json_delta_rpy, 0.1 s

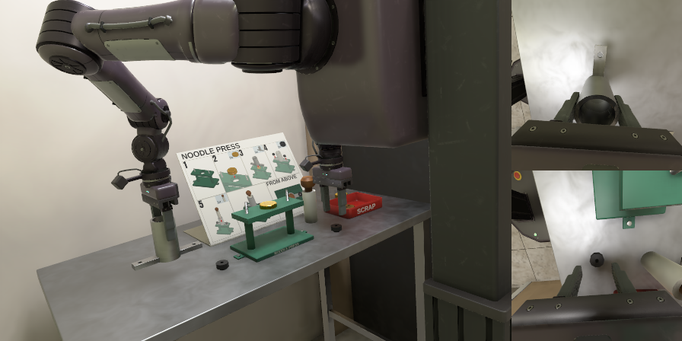R 405 -209 69, 0 0 -100, 100 1 0, 51. L 507 258 117, 0 0 -100, 100 1 0, 58. Base. Camera -367 558 421, 82 -54 -20, -57 -81 -11

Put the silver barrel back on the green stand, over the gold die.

{"left": {"position": {"x": -0.9, "y": -8.0, "z": 20.9}, "rotation": {"roll": 0.0, "pitch": 0.0, "yaw": 0.3}, "grip": 0.36}}
